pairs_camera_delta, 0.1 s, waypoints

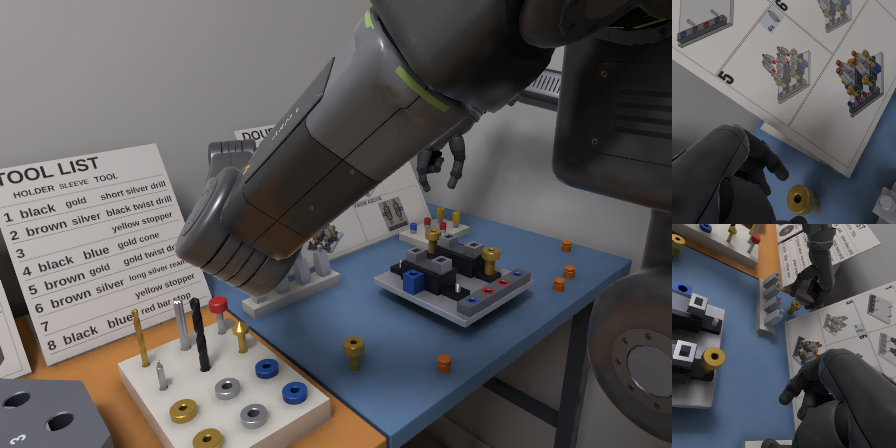R 201 -78 950, 5 93 36, -97 13 -19, 21, tips 15 22 124, 15 73 125, 6 44 74, -10 40 66, -22 39 60. L -146 52 900, 5 93 36, 17 35 -92, 23, tips 15 -21 125, 15 -74 126, 6 -43 74, -10 -40 66, -21 -39 60. Base. Camera 425, -4 -93 -36

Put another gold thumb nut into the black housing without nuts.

R: position x=+1 y=+0 z=+0 rotation rx=-0.1 ry=-0.3 rz=+0.0 grip=+1 thumb thumb_x=+0 thumb_y=+0 thumb_z=+0 index index_x=-1 index_y=+0 index_z=+0 middle middle_x=+0 middle_y=+0 middle_z=+0 ring ring_x=+0 ring_y=+0 ring_z=+0 little little_x=+1 little_y=+0 little_z=-1 | L: position x=+0 y=+0 z=+0 rotation rx=+0.0 ry=+0.5 rz=+0.2 thumb thumb_x=+0 thumb_y=+0 thumb_z=+0 index index_x=+0 index_y=+1 index_z=+0 middle middle_x=+0 middle_y=+0 middle_z=+0 ring ring_x=+0 ring_y=+0 ring_z=-1 little little_x=-1 little_y=-1 little_z=-1 | base forward=+0 left=+0 turn_left=+0.0
